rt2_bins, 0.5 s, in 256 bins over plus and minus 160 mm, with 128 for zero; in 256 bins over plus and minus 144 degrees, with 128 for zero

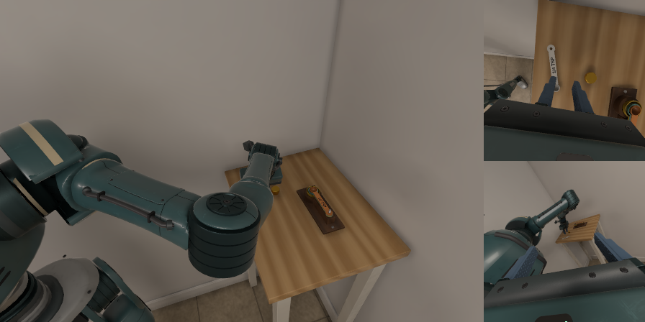R 288 -95 365, -1 99 -12, 94 -3 -33, 110. L 166 601 64, -31 24 -92, 66 75 -2, 32. Base. Camera 505 186 631, -53 55 -64, 77 64 -8

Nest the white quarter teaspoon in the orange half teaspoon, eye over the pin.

0 128 128 128 128 128 128 0 114 120 125 129 130 143 181 128 128 128
